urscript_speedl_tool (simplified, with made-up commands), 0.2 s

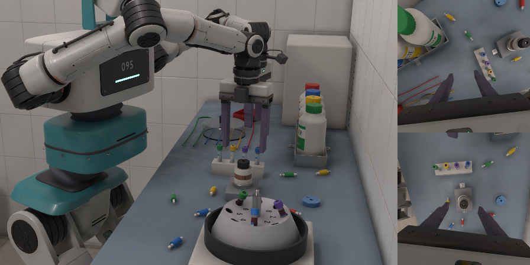R 122 449 1293, 0 100 0, 91 0 -42, 90. L 169 448 1513, 0 100 0, -49 0 -87, 64. Base. Camera 589, 0 31 95, 100 -1 0

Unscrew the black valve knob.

right: speedl(in_tool([-0.006, 0.003, 0.041, 0.00, 0.00, 0.05]), a=5)
right: rq_move(147)
left: speedl(in_tool([0.000, 0.000, 0.000, 0.00, 0.00, 0.00]), a=5)
left: rq_move(128)
set_base([0.000, 0.000, 0.00])
